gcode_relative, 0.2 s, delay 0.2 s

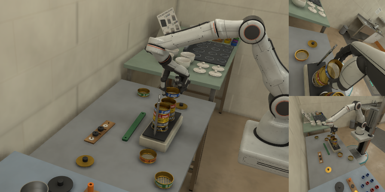R 574 -60 974, -2 -1 -100, -65 -76 2, 73, tips 21 18 177, 34 112 178, 9 113 178, -15 61 80, -32 59 72. Base. Camera 223 1408 1688, 29 -84 -45, -93 -37 9

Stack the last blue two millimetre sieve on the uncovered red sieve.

G91 G1 X0.3 Y0.0 Z-5.2 A-0.1 B0.0 C-0.3 S58.5
